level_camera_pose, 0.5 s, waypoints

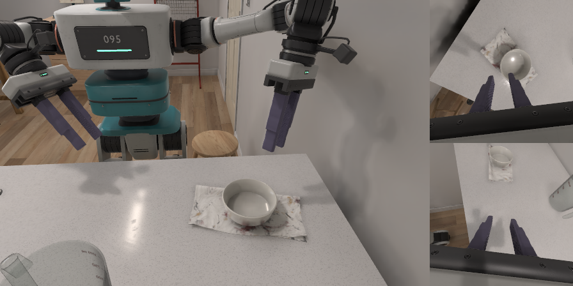R -281 320 499, 58 77 -27, -31 -10 -94, 42. L 127 309 468, -16 97 -19, -63 -25 -74, 34. Camera 453, 0 55 83, 100 -1 0
R430580375558577473469490406042 L532577367484597481437475426034

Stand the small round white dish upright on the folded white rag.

R430580375558577473469491405042 L533567369484597481437476426034
